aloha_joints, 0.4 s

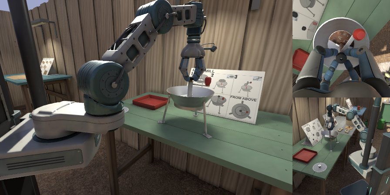R joints 24 -52 40 50 -25 90 -156, 617 182 254, 0 0 -100, -87 -48 0, 33, tips 0 -26 157, 26 0 157, 0 26 157, -26 0 157. Torso joints 547. Base. Camera 243 -495 373, 20 94 -29, 98 -21 -1
[0.416, -0.900, 0.690, 0.875, -0.444, 1.576, -2.720, 0.21, 0.000, -0.026, 0.157, 0.026, 0.000, 0.157, 0.000, 0.026, 0.157, -0.026, 0.000, 0.157, 0.547, 0.000, 0.000, 0.000]

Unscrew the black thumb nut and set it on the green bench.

[0.443, -0.989, 0.677, 0.898, -0.079, 1.566, -2.156, 0.26, 0.000, -0.030, 0.158, 0.030, 0.000, 0.158, 0.000, 0.031, 0.157, -0.031, 0.000, 0.157, 0.547, 0.000, 0.000, 0.000]
